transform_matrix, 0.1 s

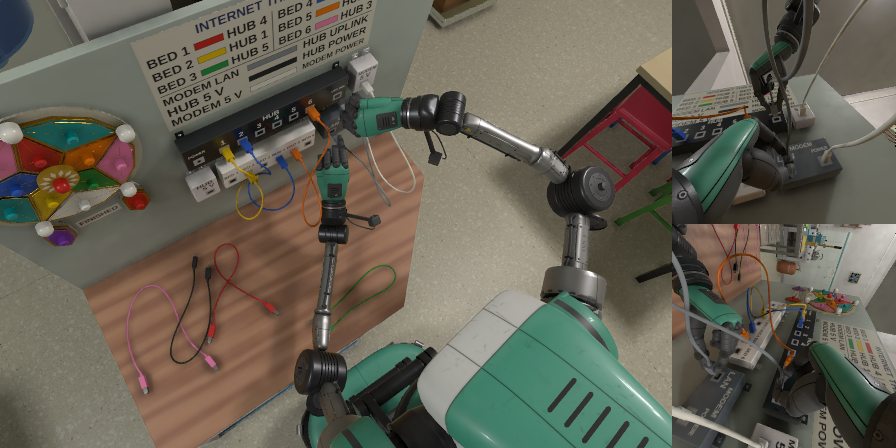R 666 -138 353, 86 0 -51, 1 100 2, 3, tips 15 34 124, 16 58 125, 7 45 62, -11 43 56, -22 41 51. L 677 -138 221, 85 -53 4, -1 -8 -100, 1, tips 16 -35 124, 16 -57 125, 7 -45 62, -10 -43 56, -22 -42 51. Base. Camera 238 261 1099, 28 -29 -92, -55 -83 9
right matrix: -0.515 0.013 0.857 0.666 0.022 1.000 -0.002 -0.138 -0.857 0.018 -0.515 0.353; gripper: 0.003; thumb: 0.015 0.034 0.124; index: 0.016 0.058 0.125; middle: 0.007 0.045 0.062; ring: -0.011 0.043 0.056; little: -0.022 0.041 0.051
left matrix: -0.532 -0.008 0.847 0.677 -0.844 -0.078 -0.531 -0.138 0.070 -0.997 0.035 0.221; gripper: 0.001; thumb: 0.016 -0.035 0.124; index: 0.016 -0.057 0.125; middle: 0.007 -0.045 0.062; ring: -0.010 -0.043 0.056; little: -0.022 -0.042 0.051
base: 0.000 0.000 0.000

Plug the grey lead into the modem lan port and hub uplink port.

right matrix: -0.515 0.013 0.857 0.666 0.022 1.000 -0.002 -0.138 -0.857 0.018 -0.515 0.354; gripper: 0.000; thumb: 0.019 0.062 0.111; index: 0.022 0.030 0.111; ring: -0.010 0.043 0.056; little: -0.021 0.041 0.051
left matrix: -0.533 -0.001 0.846 0.678 -0.842 -0.096 -0.530 -0.138 0.082 -0.995 0.051 0.220; gripper: 0.000; thumb: 0.017 -0.047 0.120; index: 0.018 -0.044 0.120; middle: 0.006 -0.045 0.062
